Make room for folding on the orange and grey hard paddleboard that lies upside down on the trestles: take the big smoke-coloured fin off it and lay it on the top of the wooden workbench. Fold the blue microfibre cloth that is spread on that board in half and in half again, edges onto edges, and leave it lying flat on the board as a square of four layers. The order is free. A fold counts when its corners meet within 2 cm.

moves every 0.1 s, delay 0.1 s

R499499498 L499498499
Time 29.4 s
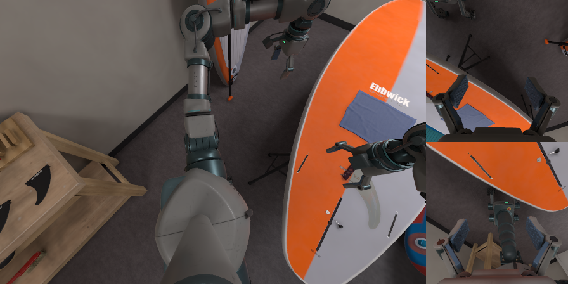C569 R598609270500600500518500402096e585570192 L568609373500600500482500598096e489569366 E579569

E492498
E472494
R499498499 E442487
E410480
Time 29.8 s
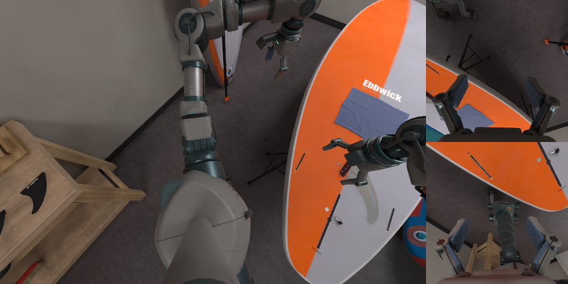C568 R596609276500600500524500403096e587570198 L558609376500600499475501597096e481570365 E576568

E382474
E361469
E349467
E346466
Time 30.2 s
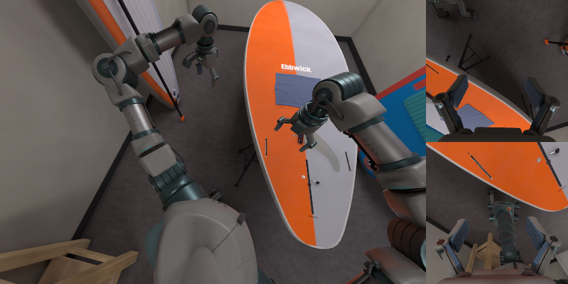C561 R563611316500600500569500427096e595572243 L481611384500600499431500572096e419571336 E546561

E354468
E372472
E398477
E431485
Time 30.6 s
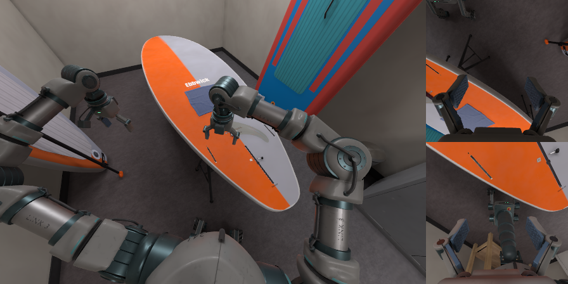C554 R503613334500600500598500481096e571574294 L397613342500600499402500518096e375574266 E510554

hold
hold
hold
hold
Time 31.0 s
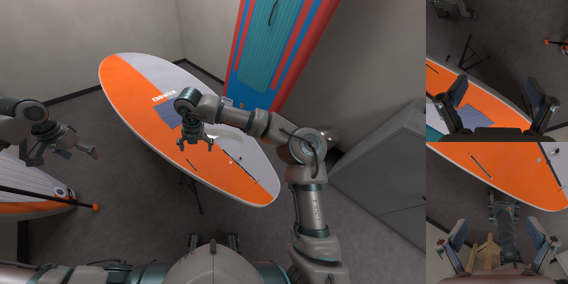C551 R485614332500600500600500499096e559575304 L379614321500600499400500500096e371575243 E500551

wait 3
B500501499
B500506497
B501514493
B501522489
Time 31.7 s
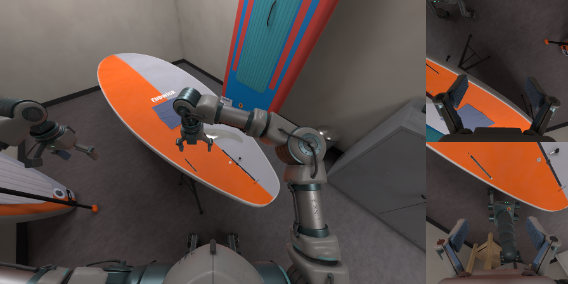C551 R484614332500600500600500499096e558575305 L378614321500600500400500500096e370575242 E500551

L496501499 B502529485
B502536482
B503542479
B503547475
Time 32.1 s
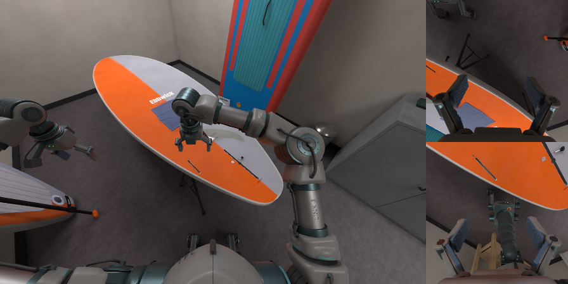C551 R483614332499600500600501499096e555575305 L377614321500600499400500500096e368575242 E500551

B504552472
B505557470
B505561468
B505564467
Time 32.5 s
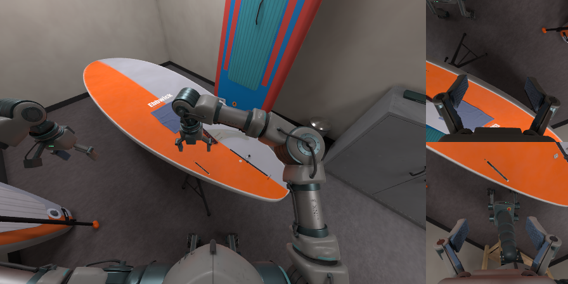C551 R484614332500600500600500499096e556575305 L378614321500600500400500500096e369575243 E500551

B505567465
B506570464
B506570464
B506570463
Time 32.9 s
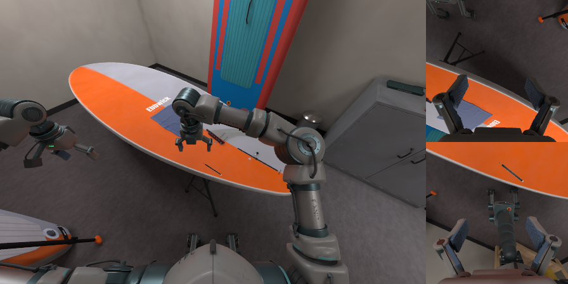C551 R484614332500600500600500499096e557575305 L378614321500600499400500500096e369575243 E500551

B505569464
B505568465
B505566466
B505563467
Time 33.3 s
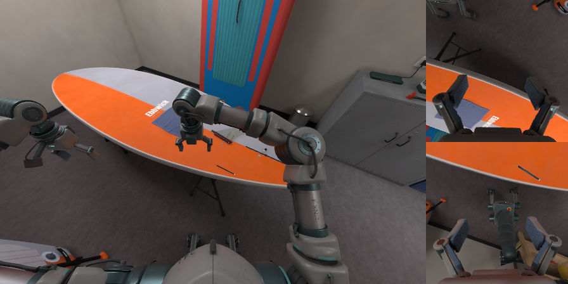C551 R485614332500600500600500499096e559575305 L379614321501600499400501500096e371575243 E500551

B505559469
B505554472
B504549475
B503544477
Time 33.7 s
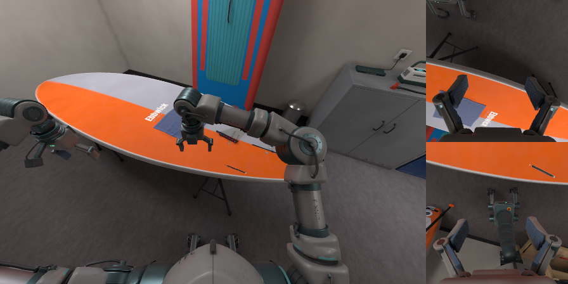C551 R486614332500600500600500499096e561575305 L379615321501600499400501500096e372574243 E500551

B502537480
B502531484
B502524488
B501516492
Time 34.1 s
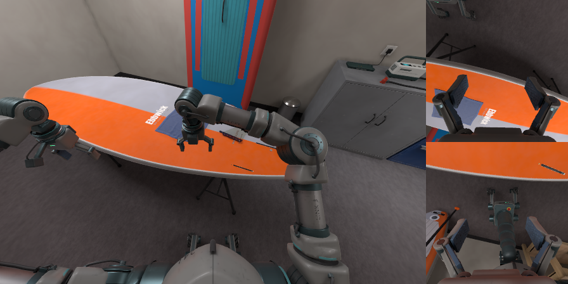C551 R486614332500600500600500499096e562575305 L380614321501600499400501500096e373574243 E500551

B500509495
B501504498
B504506497
R502499499 B508512494
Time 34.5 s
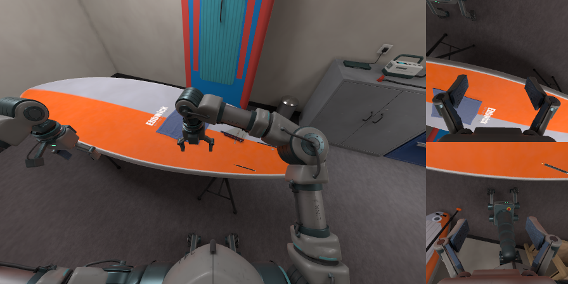C551 R487614332500600500600500499096e562575305 L381614321501600499400501500096e373574243 E500551

B513520490
B518528487
B522535483
B525540480
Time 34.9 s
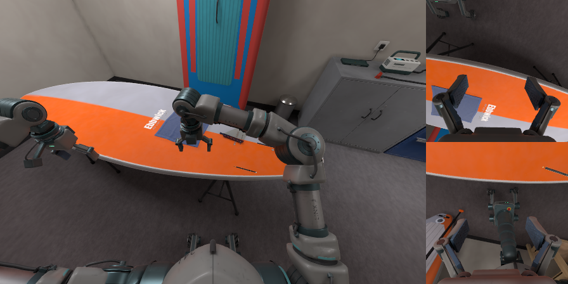C551 R483614332499600500600501499096e555575305 L377613321500600500400500500096e367575243 E500551

B529544478
B532547476
B535550474
B537553473
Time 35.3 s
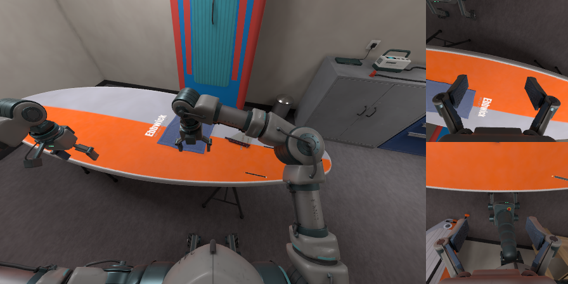C551 R484614332500600500600500499096e557575305 L378614321501600500400501500096e370575243 E500551

B538556472
B538557471
B539557471
B538557472
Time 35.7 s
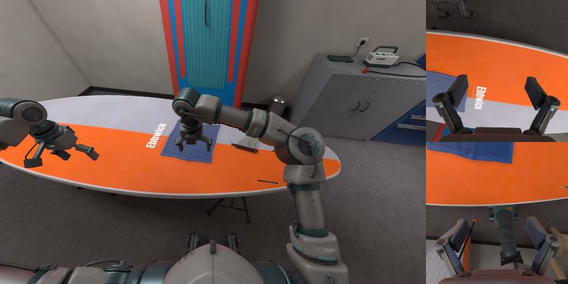C551 R484614332500600500600500499096e558575305 L378614321501600499400501500096e370575242 E500551

B536555473
B535551474
B533548475
B530545477
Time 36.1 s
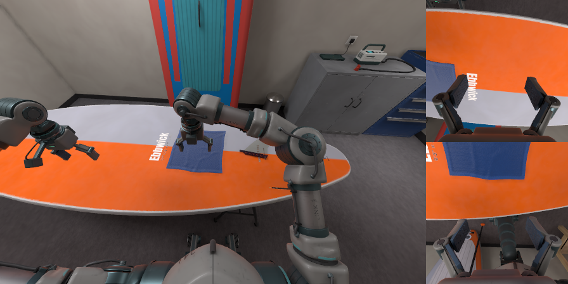C551 R485614332500600500600500499096e560575304 L379615321501600499400501500096e372575242 E500551

B526539480
B522534483
B518528487
B514521490
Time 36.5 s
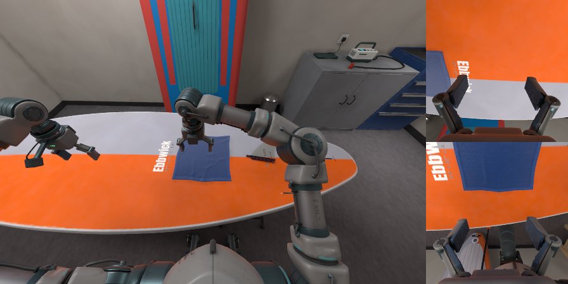C551 R486614332500600500600500499096e562575304 L380615321501600499400501500096e373574242 E500551

B509514493
B504507496
hold
hold
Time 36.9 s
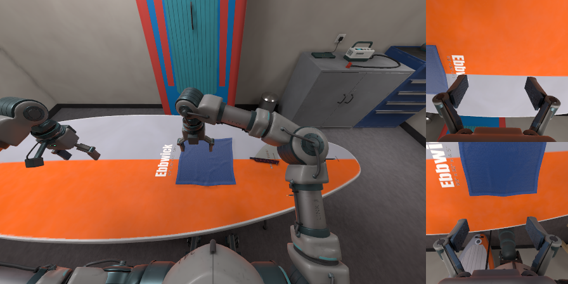C551 R487614332500600500600500499096e563575304 L381614320501600499400501500096e373574242 E500551

hold
hold
hold
hold
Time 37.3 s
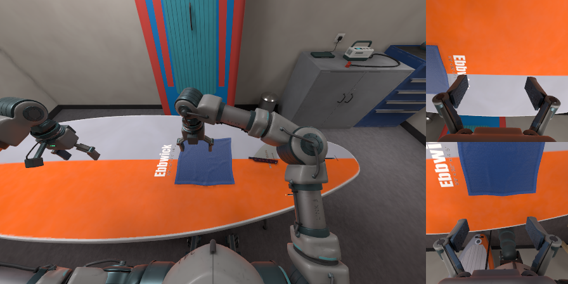C551 R485614332500600500600500499096e559575305 L379614321500600500400500500096e371574242 E500551

hold
hold
hold
hold
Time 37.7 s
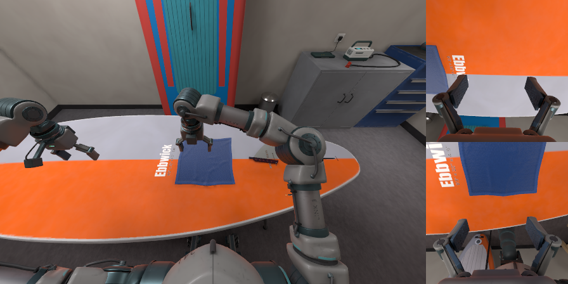C551 R485614332500600500600500499096e559575305 L379614321501600499400501500096e371575242 E500551

R501499498
R498499497499501502500
R494500495497502505500
R490501493496504508500e499503502
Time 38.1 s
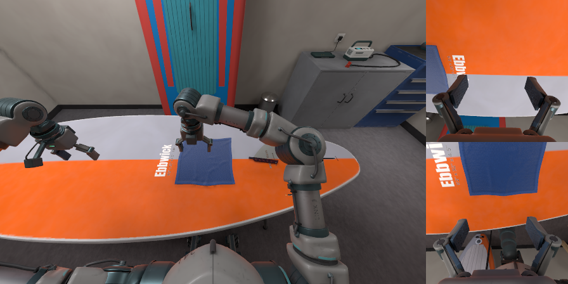C551 R484614332499600499600501499096e559575305 L379614321501600500400501500096e371575242 E500551

R486501491494506510500e500502501
R482499488492507513500e501503502
R478498485489509516500e503506504
R474495484486512518500e504508504
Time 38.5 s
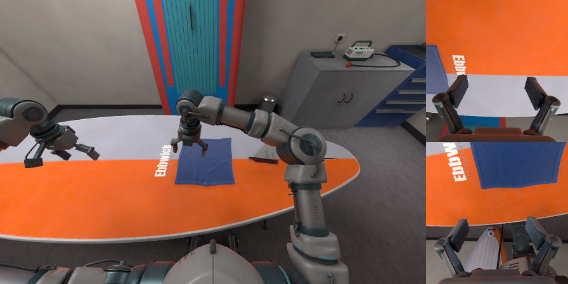C551 R478615328484598491598515490096e561576305 L379614321501600499400501500096e371575242 E500551

R471490484483515519500e504509504
R469485484480517521500e506510505
R468479485476520523500e508510505
R469472489473522523500e509511505
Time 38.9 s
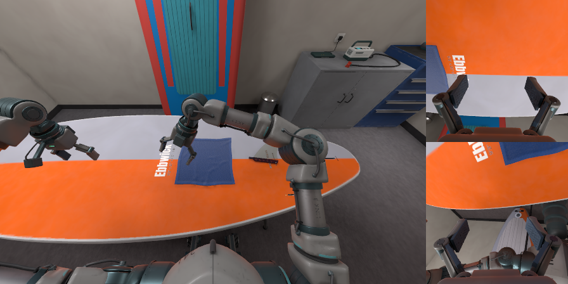C551 R464612322454585475586536463096e564579307 L379614321501600500400501500096e371575242 E500551

R471466496469524523500e509514506
R474460504464527522500e511514505
R479458515460529522500e511514505
R486458526457530521500e511515505
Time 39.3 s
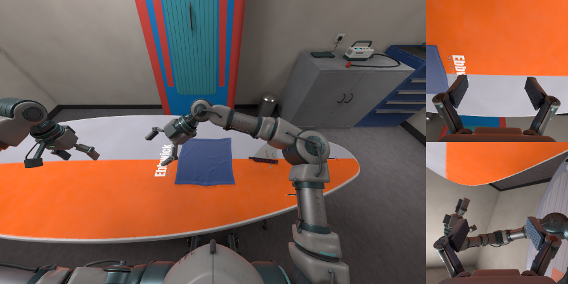C551 R451598320419549467551531420096e569583308 L379614321501600500400500500096e371575242 E500551

R494461538453531520500e511516505
R502468548450531520500e512516504
R511478557448531519500
R520492564446532517500
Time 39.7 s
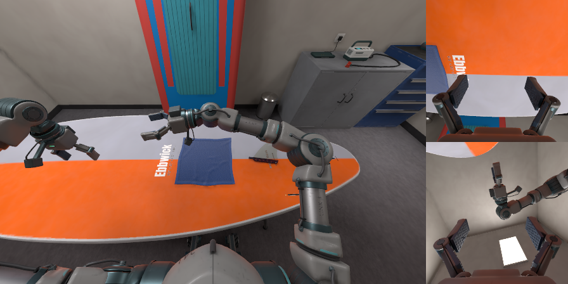C551 R447582336401506492507475403096e575588309 L379614321501600500400501500096e371575242 E500551

R528507568446533516500
R534522566447533514500
R537534561450533512500e506513502
R538545553453533509500e500514504
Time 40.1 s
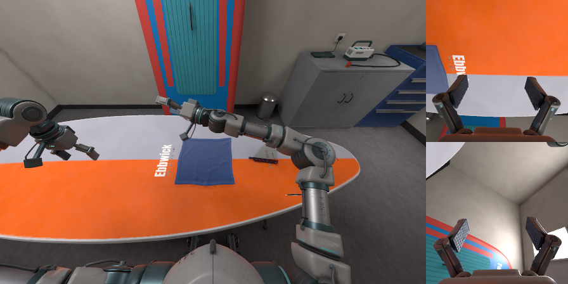C551 R458584365409495541484412456096e580593310 L379614321500600499400500500096e371575242 E500551

R540555543456533506500e497512504
R545558534458533503500e497510503
R552559526461532499500e498508502
R560557519464530495500e500505501
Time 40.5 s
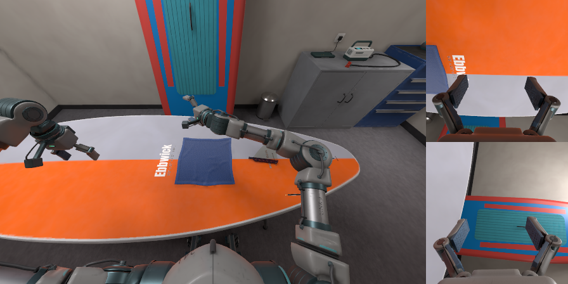C551 R475607386438527573491405528096e581599311 L379614321500600499400500500096e370575242 E500551

R568553511466528492500e502506500
R571546503468524490500e506507500
R570541494468520490500 L501499498
R565533487469516491500
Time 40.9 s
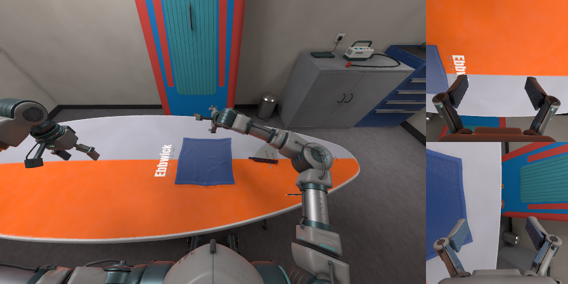C551 R503632392472569567505432573096e585602311 L379615321500600500400500500096e370575242 E500551

R556525481472513493500
R547518477474509495500
R540513475476506496500
R532509476478505498500
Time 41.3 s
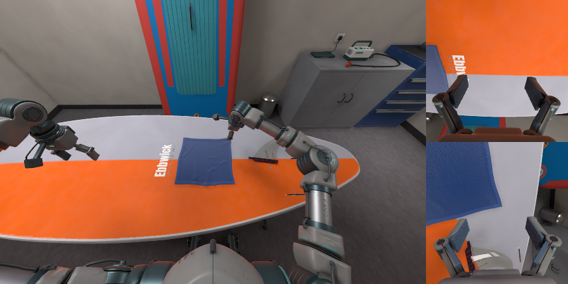C551 R527644384491593535516467593096e590604309 L378614321500600499400500500096e370575242 E500551

R525506479482503499500
R520503482486502499500
R515500485489501500500
R509499490492501500500
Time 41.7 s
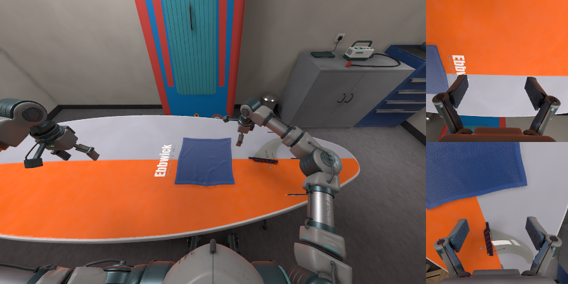C551 R539648375493599509521493598096e592605309 L378614321500600499400500500096e370575242 E500551

R505499495
hold
hold
hold
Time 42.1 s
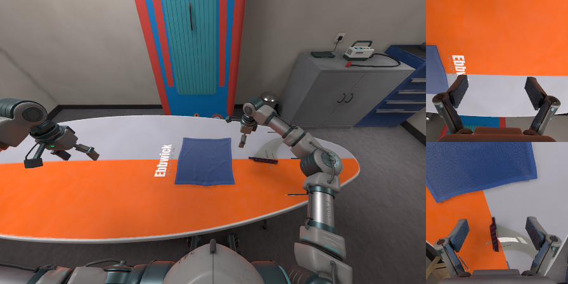C551 R541648373494600502522500598096e592605309 L378615321501600499400500500096e370575242 E500551

hold
R501498498
R501497497
hold
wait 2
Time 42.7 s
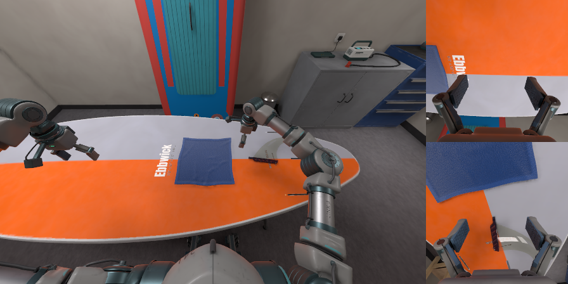C551 R541647373494600502522500598096e593605308 L378615321501600499400501500096e370575242 E500551

hold
L499499497
L496501495500501498500
L493504492500502497500
L490508490501502496500
L488512488501503494500e491518492
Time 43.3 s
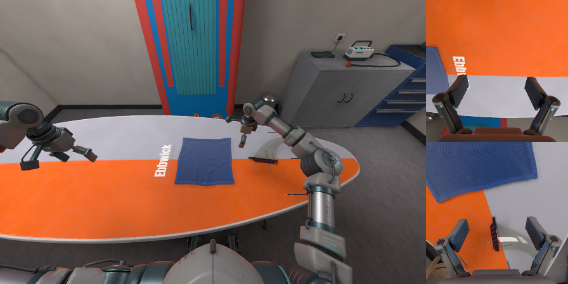C551 R541647373493600502522500598096e593605308 L376616319503600500400503501096e368578241 E500551

L486516486500505492500e490521491
L487520486501507491500e488528491
L490525487502508490500e487535492
R501499499 L495530488501510489500e489538496
